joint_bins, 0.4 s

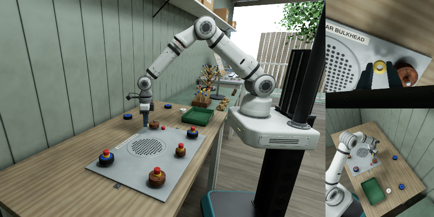R joints -4 45 93 -1 42 4, 641 34 54, -1 -1 -100, 0 -100 1, 26. Torso joints 555. Base. Camera 526 928 448, 3 -95 -32, -100 -3 2

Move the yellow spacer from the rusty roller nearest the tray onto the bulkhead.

125 143 121 128 120 131 30 128 128 128 128
